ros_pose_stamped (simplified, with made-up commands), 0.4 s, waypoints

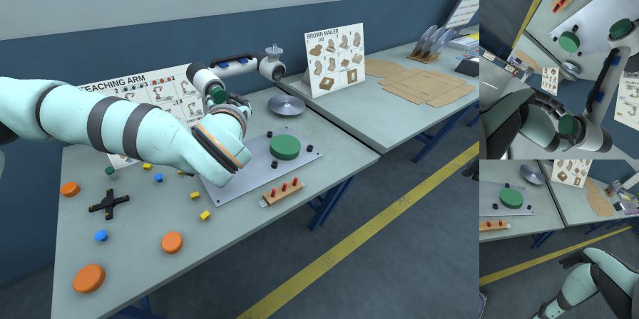R 337 -348 327, -28 19 -94, 77 -53 -34, 81, tips 13 -10 103, 18 89 104, 3 90 105. L 545 38 342, 88 48 2, -46 82 34, 37, tips 12 -15 104, 19 -64 106, 4 -64 106. Base. Head 0 36. Camera 173 0 552, 69 0 -72, 0 -100 0
right_pose: {position: {x: 0.3372, y: -0.3476, z: 0.3268}, orientation: {x: -0.872, y: -0.458, z: 0.081, w: 0.151}}
right_gripper: {position: 0.0806}
right_thumb: {thumb_x: 0.0126, thumb_y: -0.0104, thumb_z: 0.1033}
right_index: {index_x: 0.0178, index_y: 0.0890, index_z: 0.1043}
right_middle: {middle_x: 0.0034, middle_y: 0.0896, middle_z: 0.1053}
left_pose: {position: {x: 0.5448, y: 0.0384, z: 0.3424}, orientation: {x: -0.052, y: 0.697, z: 0.295, w: 0.652}}
left_gripper: {position: 0.0365}
left_thumb: {thumb_x: 0.0125, thumb_y: -0.0147, thumb_z: 0.1044}
left_index: {index_x: 0.0187, index_y: -0.0637, index_z: 0.1055}
left_middle: {middle_x: 0.0036, middle_y: -0.0639, middle_z: 0.1056}
base: {forward: 0.0000, left: 0.0000, turn_left: 0.000}
head: {pan: 0.001, tilt: 0.628}

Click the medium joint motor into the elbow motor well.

right_pose: {position: {x: 0.3370, y: -0.3484, z: 0.3266}, orientation: {x: -0.872, y: -0.458, z: 0.081, w: 0.151}}
right_thumb: {thumb_x: 0.0126, thumb_y: -0.0103, thumb_z: 0.1033}
left_pose: {position: {x: 0.5383, y: 0.0330, z: 0.3433}, orientation: {x: -0.060, y: 0.699, z: 0.299, w: 0.647}}
left_gripper: {position: 0.0165}
left_thumb: {thumb_x: 0.0130, thumb_y: -0.0279, thumb_z: 0.1030}
left_index: {index_x: 0.0179, index_y: -0.0521, index_z: 0.1043}
left_middle: {middle_x: 0.0036, middle_y: -0.0540, middle_z: 0.1052}
